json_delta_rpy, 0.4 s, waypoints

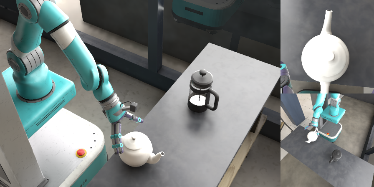R 43 -461 610, -2 -57 -82, -98 -16 13, 106, tips 0 -76 115, 10 81 111, -10 81 112. Camera -515 -892 1519, 57 40 -71, 56 -83 -2

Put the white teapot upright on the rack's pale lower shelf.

{"arm": {"position": {"x": 0.1, "y": 5.0, "z": -43.0}, "rotation": {"roll": -7.7, "pitch": -7.9, "yaw": -8.8}, "thumb": {"thumb_x": 0.0, "thumb_y": 0.0, "thumb_z": -0.6}, "index": {"index_x": 0.0, "index_y": -3.7, "index_z": 2.9}, "middle": {"middle_x": 0.0, "middle_y": -2.7, "middle_z": 1.9}}}
